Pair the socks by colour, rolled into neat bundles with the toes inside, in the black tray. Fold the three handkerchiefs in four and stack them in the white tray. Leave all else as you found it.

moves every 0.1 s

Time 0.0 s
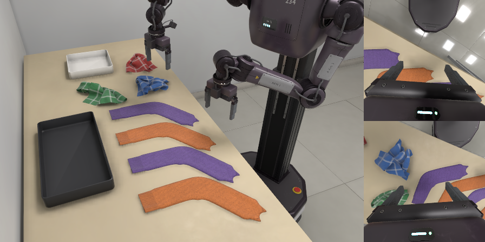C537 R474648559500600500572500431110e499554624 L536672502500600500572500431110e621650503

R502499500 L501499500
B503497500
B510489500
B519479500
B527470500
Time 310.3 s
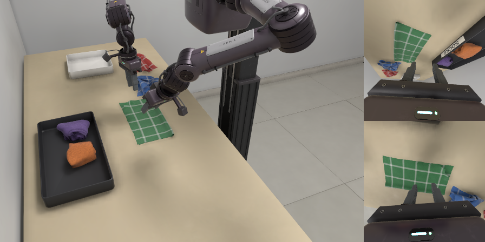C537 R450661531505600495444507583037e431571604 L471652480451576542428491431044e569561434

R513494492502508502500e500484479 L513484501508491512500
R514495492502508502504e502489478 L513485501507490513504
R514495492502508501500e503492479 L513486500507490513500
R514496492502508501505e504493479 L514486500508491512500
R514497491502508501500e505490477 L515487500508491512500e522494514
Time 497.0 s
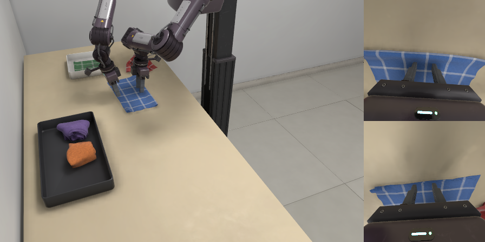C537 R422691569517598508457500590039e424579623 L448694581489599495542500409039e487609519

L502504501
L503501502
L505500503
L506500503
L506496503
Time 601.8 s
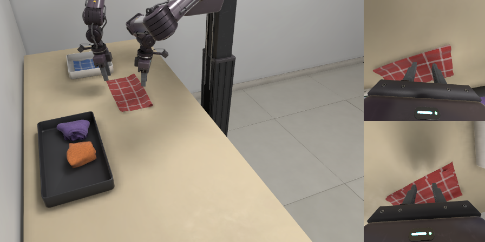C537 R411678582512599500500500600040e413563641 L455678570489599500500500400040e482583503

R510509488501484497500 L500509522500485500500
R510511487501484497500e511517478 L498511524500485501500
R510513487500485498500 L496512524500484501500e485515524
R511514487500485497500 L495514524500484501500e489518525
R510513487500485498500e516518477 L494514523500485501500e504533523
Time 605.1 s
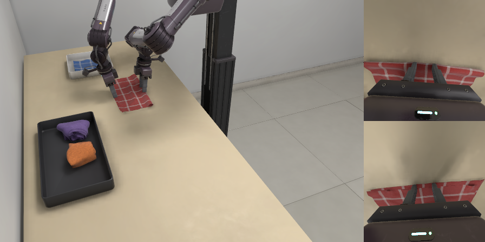C537 R418695572516598507463500593039e424580625 L451695585489599496537500407040e479603520

hold
hold
R501501501500500500494 L501500501500500500493
hold
hold
L501500501500500500504
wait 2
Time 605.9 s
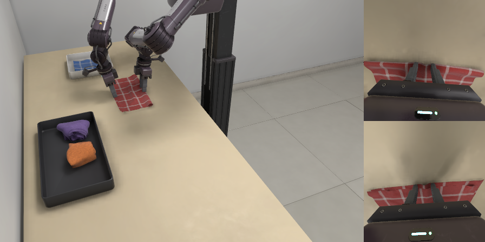C537 R418695572516598507463500593033e424580625 L451695585489599496537500407033e479603520

R501501501499500500495 L501500500500500500496
hold
R501501501500500500500
hold
hold
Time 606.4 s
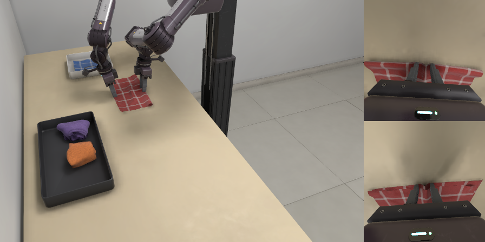C537 R418695572516599507463500593029e424580625 L451695585489599496537500407029e480603520

hold
R501501501500500500495 L500500501500500500494
hold
hold
hold
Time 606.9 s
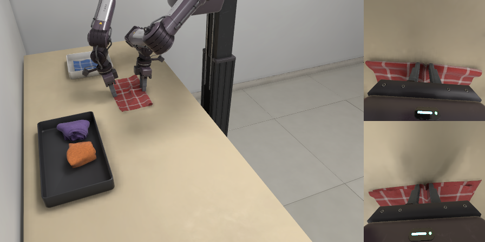C537 R418695572516598507463500593024e424580625 L451695585489599496537500407023e479603520

hold
hold
R502501501499500500495 L501500501500500500496
hold
hold
hold
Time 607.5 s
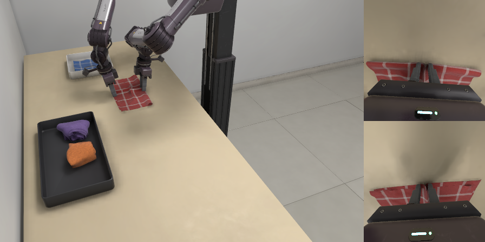C537 R418695572516599506463500593019e423580625 L451695585489599496537500407019e479603520

hold
hold
R501501502
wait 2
R501501502500500500495 L501500500500500501494
hold
R501501501500500500495
hold
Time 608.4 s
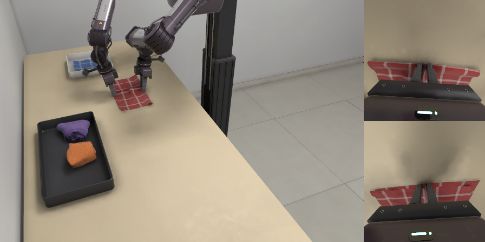C537 R418695572516599506463500593014e423580625 L451695585488599496537500407013e480603520

hold
R502501502500500499495 L500501501500500500496
hold
hold
R501501501500500500497 L501500501500500500497
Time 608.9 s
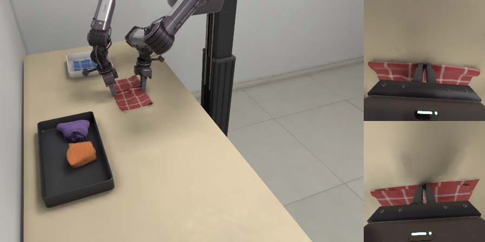C537 R418695572516598506463500593004e423580625 L451695585489599495537500407004e480603520

hold
R501501501500500500504 L500500501500500500504
R501501501500500500497 L500500501500500500497
hold
R502501502500500500497 L501500501500500500497
hold
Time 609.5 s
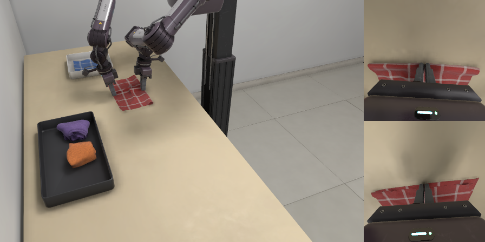C537 R418695572516598506463500593002e424580625 L451695585489599495537500407004e479603520

R501501502
hold
R501501502500499500504
hold
R501501502500500500500 L500500501500500500504
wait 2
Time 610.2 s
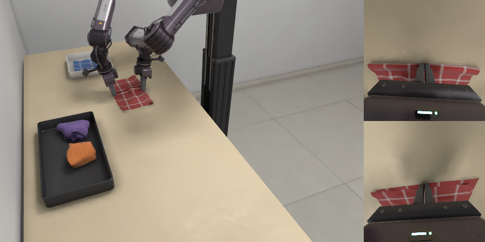C537 R418695572516598506463500593003e423580625 L451695585489599495537500407003e479603520

R499493502500501500500 L499492499500501501500
R498485502500503500500 L498484498500503501500
R497481501500503500500 L497481498500503500500
R497480501500503500500 L498481498500503500500
R497480502500503500500 L498481497500503500500
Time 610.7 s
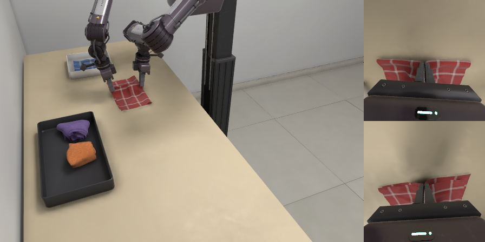C537 R416688572516599506467500594003e420576628 L450688584488599496533500406003e479600518

R497482501500503500500 L498482497500503500500
R499489502 L499489499
hold
hold
hold
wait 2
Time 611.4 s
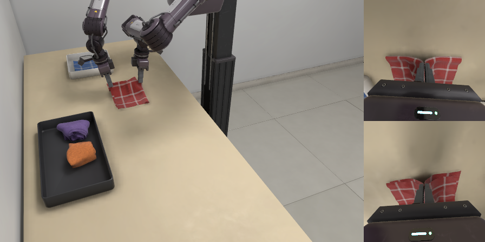C537 R415683573516598505469500595003e419573630 L449683583488599497531500405003e478598517

R502500500
hold
hold
hold
R498491501500503500500 L498492499499502500500e496493498
R495484502500505500500 L496484496499504500500e494487496
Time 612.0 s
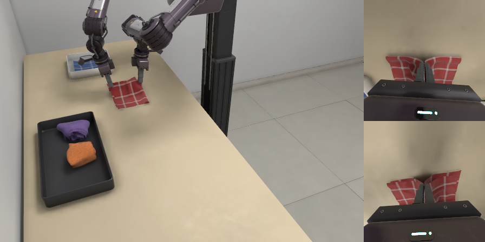C537 R415682572517598505471500596003e419572630 L449682582488599496529500404003e478597516

R493481502500505500500 L495482495500505500500e493482493
R494482502500505500500 L495483495500506500500e491478493
R494483502500505500500 L495483495500506500500e490475494
R493484502500506500500 L495484495500505499500e491475495
R494485502500506500500 L495485494500506499500e493476495
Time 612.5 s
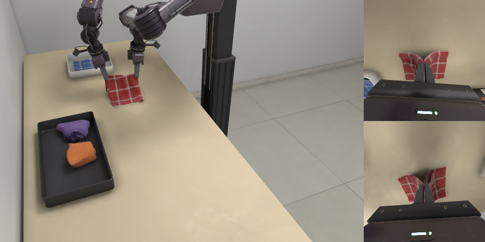C537 R411672573517598503481500598003e416567634 L446673579488599498519500402003e473585513

R494485501500506500500 L495485494500507500500e495476494
R494486502500507500500 L496486494500506500500e498481494
R494487502500507500500 L495487493500506500500
R494488502500507500500 L495488493500507500500
R493487502500507500500 L494488494500507500500
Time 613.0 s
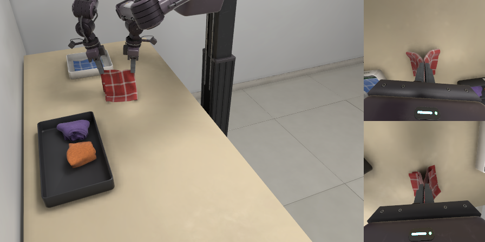C537 R407665573517598501494500600003e414564637 L442665575488599499507500400003e473576509

R493487503500507500500 L493487494500507500500e500484496
R494487504500507500500 L493487494499507500500e497478497
R494486505499509500500 L491486495498510501500e497482499
R494485506498512501500 L490485496498512501500e498486500
R493484509497514501500 L489483495497513501500e498485500
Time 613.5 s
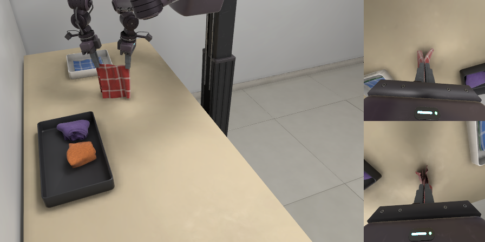C537 R403658575516599497511502599003e412561644 L437658572487599500489498401003e472566508

R493483511497514500500 L489483494497514501500e498480500
R492484512497513500500 L488484495497514501500e496477502
R492485512497513501500 L487485494497513500500
R492486512497514501500 L487487494497513500500
R491488512498514501500 L486488494497513501500
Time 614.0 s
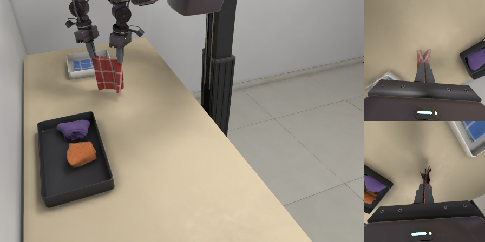C537 R398650580513598488534507594003e409559658 L431650569486599498466493406003e471557509

R491490512498512501500 L486490495497513502500e498489503
R491491512498511502500 L486491496498512502500
R491491512497511502500 L485491498498511503500
R490492513497511502500 L483491499498510503500
R490492514498511502500 L482492501497511502500
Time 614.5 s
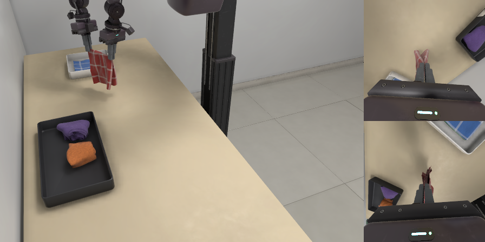C537 R392645588506598480556513582003e410558670 L421645566481598497444487418003e470552510

R489492514498511503500 L482492503497511502500
R489493514498511503500 L481492504498511503500
R490493514498511502500 L481493504498511503500
R489493514498511502500 L480494505497510502500
R489494514498511503500 L479494506497510502500
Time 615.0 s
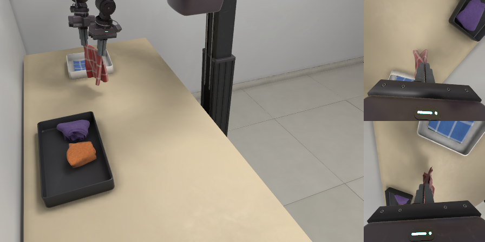C537 R386641595497597475571519568003e411558681 L409641569477597496429481432003e466549515

R488496515498511503500 L478495508498511503500
R489496515497510502500 L477496509498511503500
R489496515497510502500 L477497509497511503500
R489498514498510502500 L479497509498510502500
R494499509499507502500 L487498506499506502500
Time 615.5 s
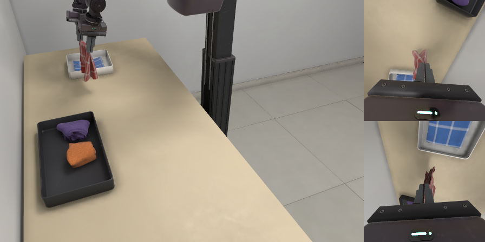C537 R378640604488595472582525551003e414559691 L396640574472596497418475449003e462549523

hold
hold
R502499498
hold
hold
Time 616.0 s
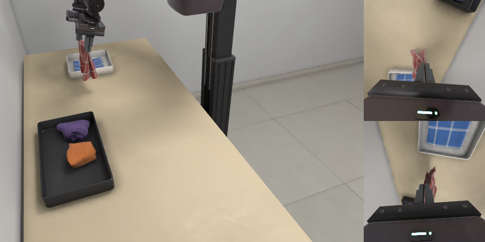C537 R378639604486595472583526549003e414559691 L395639574471596498417474450003e461549523

R501499500 L502499500
L502499499
hold
hold
hold
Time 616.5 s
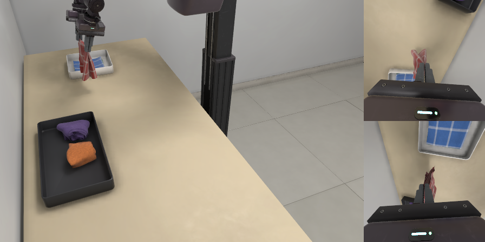C537 R378639604486595472583526549003e414559691 L395639574471596498417474450003e461549523

hold
hold
hold
B500492492
B499479479
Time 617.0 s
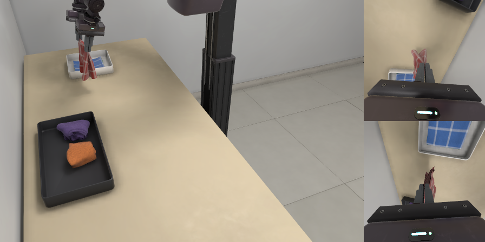C537 R378639605486595472583526549003e415559693 L395639574471596498417474451003e460549525

B498467466
R499500508 L499499508499501499500 B497459458
L500499508 B497457456
B498462461
R503498496500500500500 B499473472
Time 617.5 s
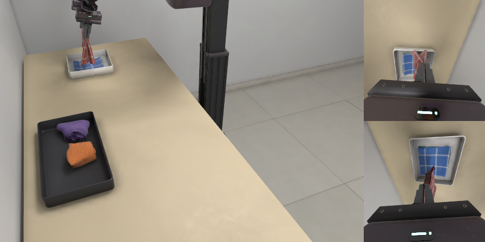C537 R371640650483595474590526535003e421559728 L383640617472596501410474465003e441548555

B499488488
hold
hold
hold
hold
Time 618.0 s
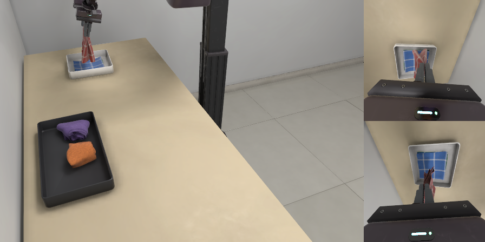C537 R372639651482595476590526534003e422559732 L383639618472596504409474466003e440549558

hold
hold
hold
hold
hold
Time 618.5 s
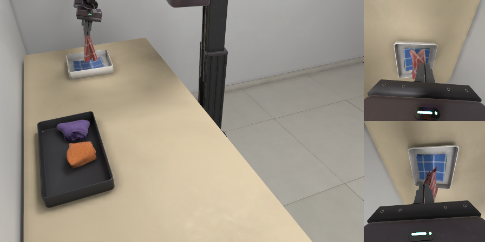C537 R371639654482595475591526533003e423559733 L383639621472596503409474467003e439549559

hold
hold
hold
hold
hold
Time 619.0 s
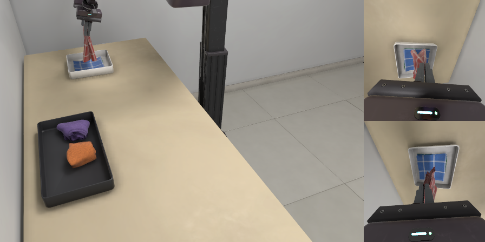C537 R371639654482595475591526534003e423559733 L383639621472596503409474467003e439549559

R502499499
hold
hold
hold
hold
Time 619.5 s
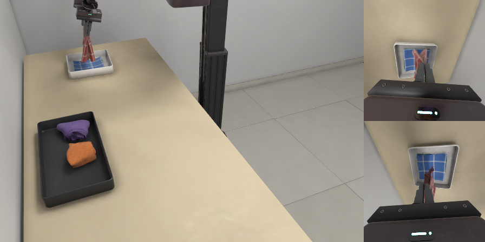C537 R371639654482595475591526534003e423559733 L383640621472596503409474466003e439549559

hold
hold
hold
hold
hold
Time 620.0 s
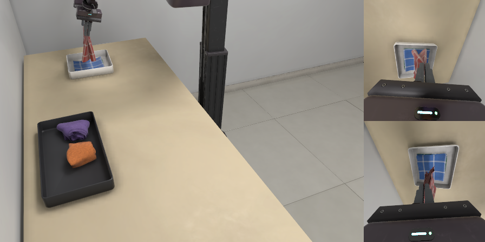C537 R371639654482595475591526534003e423559733 L383640621472596503409474467003e439549559

hold
hold
hold
hold
hold
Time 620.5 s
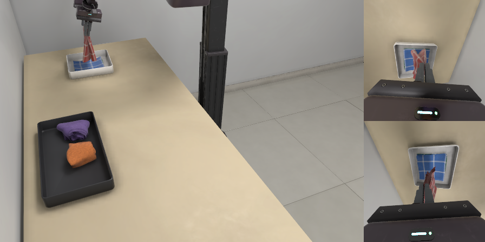C537 R371639654482595475591526534003e423559733 L383639621472596503409474466003e439549559

hold
hold
hold
R486499501499500502500 L486499501499500502500
R470500502498500505500 L470500502498500505500
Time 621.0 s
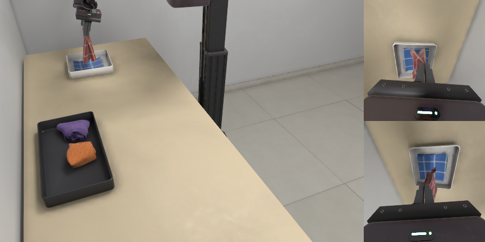C537 R369639654481595474590527534003e422559733 L380639621471596502410473467003e438549561

R465501502498500506500 L465501502498500506500
R467501501499501506500 L466501501499500506500
R469501499499501506500 L469502498499500506500
R472501497498500506500 L472502496498501506500
R473502496498500506500 L473502495498501506500
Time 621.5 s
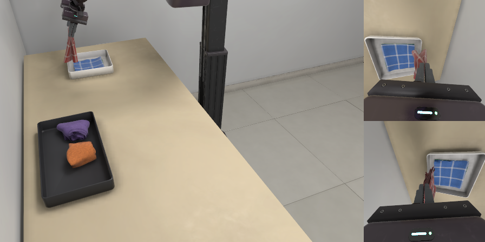C537 R350641655471591471587537532003e420561728 L361641621461592499413463468003e436552570

R474503494498501506500 L474503494498500506500e497507516
R475506493498501506500 L475507492498500507500e497507515
R476509492498500507500 L476509491498500507500
R478512491498500507500 L478512491498500507500
R481513491498500506500 L481513492498500507500
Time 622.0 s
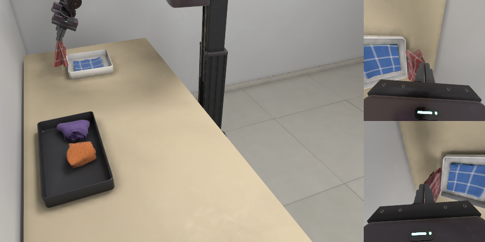C537 R335646651461586468582548530003e417565721 L347646618451587496418452470003e435556576

R490509494499500504500 L489509494
R498502498
R502498500
hold
hold
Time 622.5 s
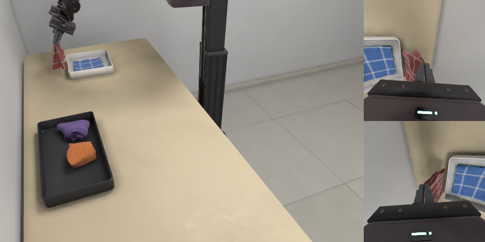C537 R332648650458585467580551530003e417567720 L343648616448585495420448471003e435559577

hold
hold
R502499500
hold
hold
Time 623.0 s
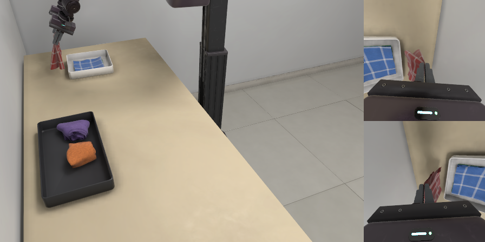C537 R332648650458585467581551530003e417567720 L343648616448585495419449471003e435559577

hold
hold
hold
hold
hold
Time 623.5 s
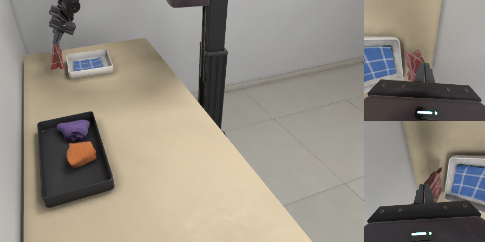C537 R332648650458585467581551530003e417567720 L343648616448585495419449471003e435559577

hold
hold
hold
hold
hold
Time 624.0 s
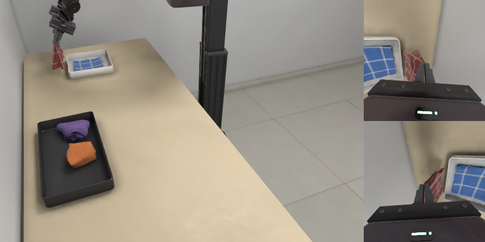C537 R332648650458585467581551530003e417567720 L343648616448585495419449471003e435559577

hold
hold
hold
hold
hold
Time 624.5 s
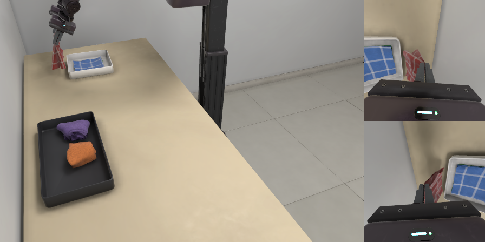C537 R332648650458585467581551530003e417567720 L343648616448585495419449471003e435559577

hold
hold
hold
hold
hold
